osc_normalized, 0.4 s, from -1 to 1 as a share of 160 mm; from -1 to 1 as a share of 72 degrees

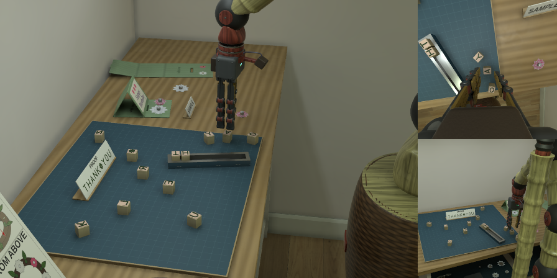R 522 -136 77, 1 0 -100, -16 -99 0, 36. Base. Camera 331 1352 811, 14 -87 -47, -99 -16 1

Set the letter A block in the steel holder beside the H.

[0.005, 0.003, -0.047, 0.000, 0.000, 0.000, 0.45, 0.000, 0.000, 0.000]
